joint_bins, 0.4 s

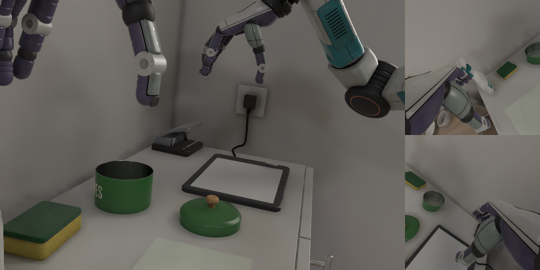R joints 70 50 -32 111 57 -103 38, 559 -260 230, 0 0 -100, 100 0 0, 93, tips 15 -6 122, 21 101 120, 4 102 123, -12 102 120, -28 100 100. L joints 87 48 -53 108 61 -98 48, 578 199 245, 0 0 -100, -100 0 0, 93, tips 15 10 122, 21 -103 119, 4 -105 123, -13 -106 119, -28 -102 98. Torso joints 307. Camera 409 442 280, 26 -94 -24, -95 -29 11

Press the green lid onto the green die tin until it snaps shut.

125 110 101 151 111 125 167 193 128 133 128 128 125 128 128 125 128 128 121 128 129 123 130 128 128 128 128 128 127 128 255 128 128 128 128 128 128 128 128 128 128 128 128 128 128 128 128
